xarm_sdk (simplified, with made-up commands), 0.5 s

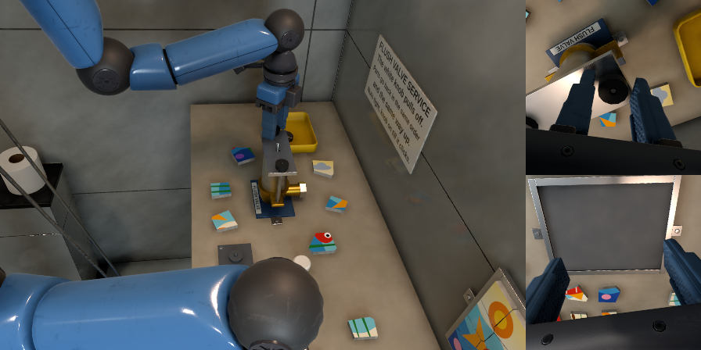R 327 -324 198, 0 0 -100, 0 100 0, 94. L 519 209 167, 0 0 -100, 74 67 0, 37. Base. Camera 253 -473 722, 25 68 -69, 96 -29 6
right.set_servo_cartesian([327.5, -324.1, 197.8, 180.0, 0.1, -180.0])
right.set_gripper_position(850)
left.set_servo_cartesian([519.1, 209.1, 167.2, 179.8, 0.0, 132.1])
left.set_gripper_position(331)
base.move(0.0, 0.0, 0.0)

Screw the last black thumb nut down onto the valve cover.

right.set_servo_cartesian([327.4, -324.2, 197.8, 180.0, 0.1, -180.0])
left.set_servo_cartesian([519.3, 209.1, 167.5, 179.8, 0.0, 194.9])
base.move(0.1, 0.0, 0.0)
